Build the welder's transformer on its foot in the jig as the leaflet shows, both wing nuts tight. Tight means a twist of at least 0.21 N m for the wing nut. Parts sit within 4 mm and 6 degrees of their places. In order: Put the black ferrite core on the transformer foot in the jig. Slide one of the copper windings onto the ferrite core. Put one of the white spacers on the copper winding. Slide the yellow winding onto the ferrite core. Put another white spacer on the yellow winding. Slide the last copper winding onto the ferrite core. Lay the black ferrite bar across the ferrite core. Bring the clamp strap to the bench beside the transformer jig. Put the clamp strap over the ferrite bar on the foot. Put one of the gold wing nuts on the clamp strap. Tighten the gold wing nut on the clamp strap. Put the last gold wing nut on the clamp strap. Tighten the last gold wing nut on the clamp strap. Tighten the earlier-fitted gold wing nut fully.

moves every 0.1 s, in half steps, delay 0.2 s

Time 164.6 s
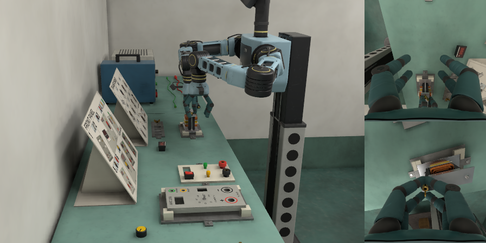C518 R509629686508600500513499599000t519496631i519505630m481507630r481493630e509572762 L515617638496600500401496489055t519536631i519465631m481465631r481536631e566571581

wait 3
R502500502
hold
hold
R502500502
hold
hold
R504500502
hold
hold
R502500502
hold
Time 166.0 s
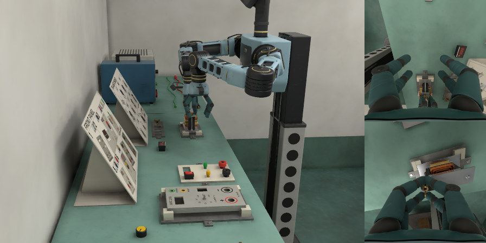C518 R510629686508600500513499599000t519496631i519505630m481507630r481493630e509572762 L515617638496600500401496489055t519536631i519465631m481465631r481536631e566571581

hold
hold
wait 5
R502498502500516500500
R502498504500534500500
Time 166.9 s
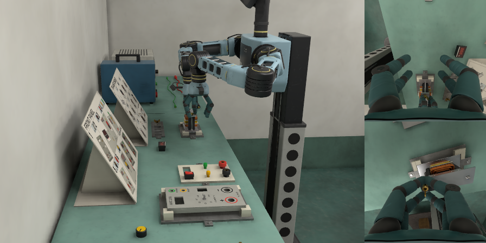C518 R510630686508600500513499599000t519496631i519505630m481507630r481493630e509572762 L515617638496600500401496489055t519536631i519465631m481465631r481536631e567571581

R502498504500546500500
R502498504500548500500
R502498502500550500500
R502498502500550500500
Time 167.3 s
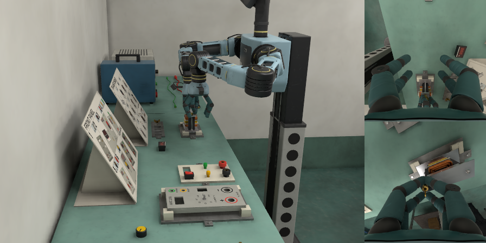C518 R510629686508600498535499594000t519496631i519505630m481508630r481493630e509572763 L515617638496600500401496489055t519536631i519465631m481465631r481536631e567571581

R502498502500550500500t500507496m500489495r500511495
R502498502500550500500t500508496i500488494m500487494r500512494
R502498502500550502500t500509495i500486493m500485493r500514493
R504498502500550502500
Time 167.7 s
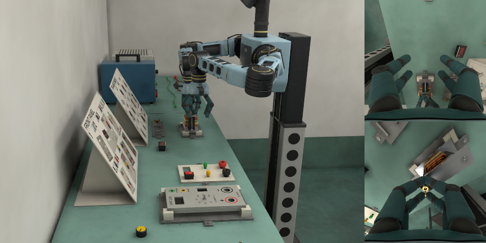C518 R510629686507600496561499579000t519497630i519505630m481508630r481493630e509573764 L515617638496600500401496489055t519536631i519465631m481465631r481536631e567571581

R504498502500548500500r500514493
R502498502500548500500e500498504
R502498502500550500500
R502498502500550500500
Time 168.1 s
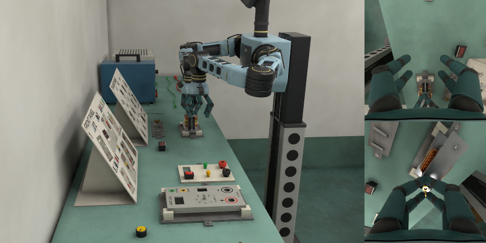C518 R511629687505600494581499558000t519497630i519505630m481508631r481494630e509574765 L515617638496600500401496489055t519536631i519465631m481465631r481536631e567571581

R502498502500550500500
R502498502498550500500
R504498502498550500500
R504498502500550500500
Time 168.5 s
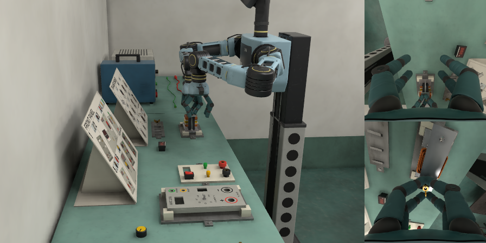C518 R511629687503600493595499532000t519497630i519505630m481508631r481494630e509574765 L515617638496600500401496489055t519536631i519465631m481465631r481536631e567570581

R502498502500548500500
R502498500500548500500
R502498500500550500500e500496498
R504498502500550500500
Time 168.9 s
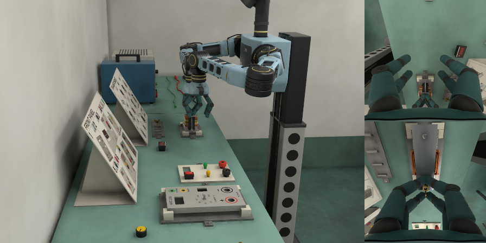C518 R512629687501600492600499500000t519497630i519505630m481508631r481494630e510575765 L515617638496600500401496489055t519536631i519465631m481465631r481536631e566570581

R504498502500550500500
R504498500500550500500
R502498500500550500500
R502498500500550500500
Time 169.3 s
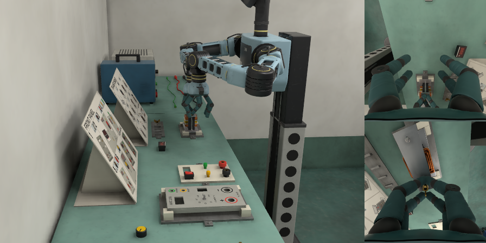C518 R513629687499600492596499473000t519497630i519505630m481508631r481494630e510574765 L515617638497600500401497489055t519536631i519465631m481465631r481536631e567570581

R502498500500548500500
R502498500500548500500
R502498500500550502500
R502498500500550502500
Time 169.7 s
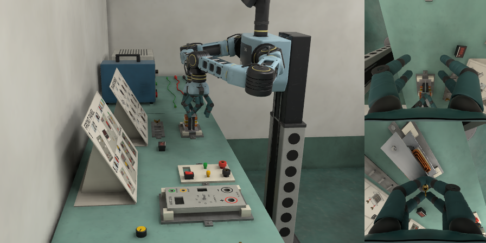C518 R513629686497600493585499447000t519497630i519505630m481508631r481494630e510575764 L516617638496600500401496489055t519536631i519465631m481465631r481536631e567570581

R502498500500550500500
R502498500498550500500
R500498500498550500500
R500498500500548500500e498498494
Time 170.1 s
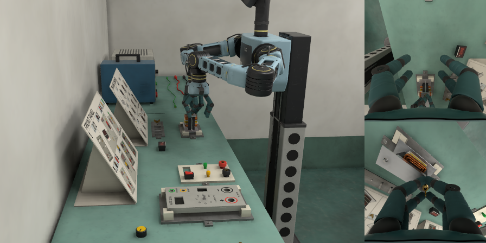C518 R514630685494600495562499422000t519497630i519505630m481508631r481494630e510576763 L515617638496600500401496489055t519536631i519465631m481465631r481536631e567570581

R500498500500548500500
R500498502500550500500
R500498502500550500500
R500498502500550500500
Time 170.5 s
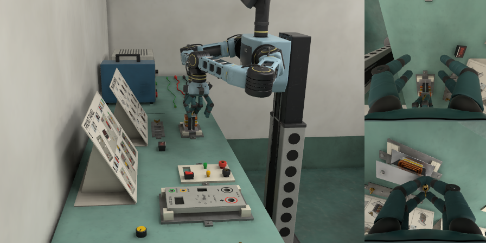C518 R514630685493600496540499408000t519497630i519505630m481508631r481494630e510577762 L516617638496600500401496489055t519536631i519465631m481465631r481536631e566571581

R500498502500550502500
R500498502500546502500
R500498502500532500500
R500498502500518500500
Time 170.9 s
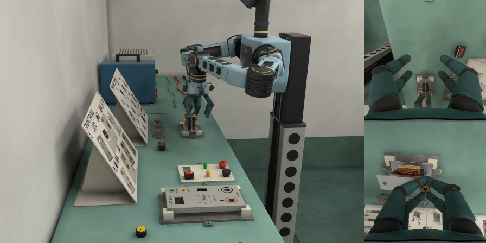C518 R514630684492600498512499401000t519497630i519505630m481508631r481494630e510578761 L516617638496600500401496489055t519536631i519465631m481465631r481536631e566571581

hold
hold
hold
R500500502500514500500
